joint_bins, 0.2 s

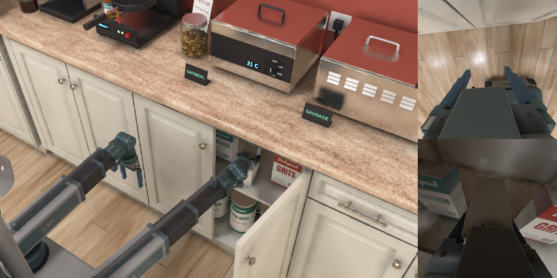R joints 9 123 123 33 -36 -38, 891 -230 595, 85 18 -49, 21 -98 0, 59. L joints 0 98 37 0 -90 0, 586 175 475, 0 0 -100, 0 -100 0, 80. Torso joints 224. Camera -271 -770 1915, 61 39 -69, 54 -84 0

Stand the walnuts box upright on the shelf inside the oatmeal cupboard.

128 128 128 128 128 128 255 128 128 128 128 128 128 255 128
